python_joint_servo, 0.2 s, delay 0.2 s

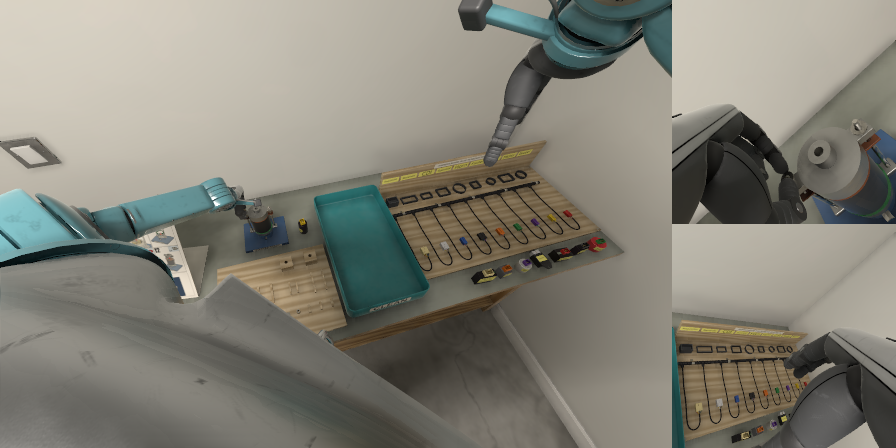R joints 90 5 -63 94 51 -112 73, 458 22 577, 0 0 -100, 100 0 0, 96, tips 15 -12 123, 21 106 124, 4 106 125. L joints -7 58 -15 82 18 -46 74, 362 580 142, 2 1 -100, -67 -74 -2, 2, tips 17 -35 106, 18 -59 108, 7 -44 67. Torso joints 591. Base. Camera 76 41 781, 51 33 -79, 55 -84 0
right.servo_j([1.568, 0.083, -1.091, 1.648, 0.897, -1.947, 1.269])
right.gripper.move(0.096)
right.move_thumb(0.015, -0.012, 0.123)
right.move_index(0.021, 0.106, 0.124)
right.move_middle(0.004, 0.106, 0.125)
left.servo_j([-0.122, 1.008, -0.263, 1.432, 0.311, -0.799, 1.283])
left.gripper.move(0.002)
left.move_thumb(0.017, -0.035, 0.106)
left.move_index(0.018, -0.059, 0.108)
left.move_middle(0.007, -0.044, 0.067)
torso.move(0.591)
base.move(0.000, 0.000, 0.000)

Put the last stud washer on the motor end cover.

left.servo_j([-0.119, 1.001, -0.265, 1.422, 0.307, -0.793, 1.282])
left.gripper.move(0.000)
left.move_thumb(0.018, -0.037, 0.105)
left.move_index(0.018, -0.057, 0.107)
left.move_middle(0.007, -0.044, 0.068)
